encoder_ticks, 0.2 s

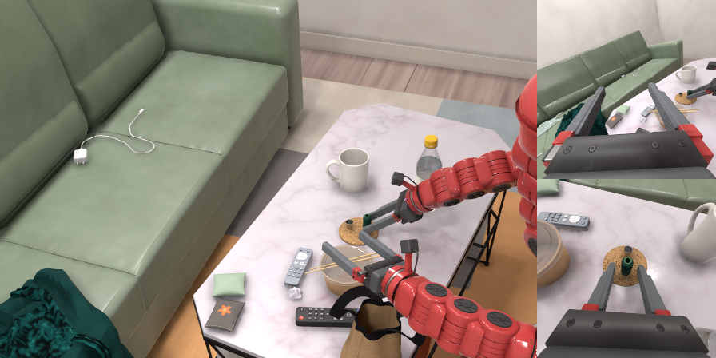R joints -9 -8 23 30 12 -15 -140, 521 -191 488, 76 4 -65, 5 -100 0, 40. L joints 55 -6 32 36 -46 14 -84, 469 158 754, 83 -55 -7, -55 -80 -24, 80. Torso joints 444. Camera 116 1226 1835, 33 -70 -63, -92 -38 -7
1943,1956,2315,2385,2187,1881,456,40,2669,1984,2415,2461,1519,2206,1090,80,444

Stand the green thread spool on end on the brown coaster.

2048,1949,2357,2418,2246,1866,452,40,2669,1984,2415,2461,1519,2206,1090,80,444
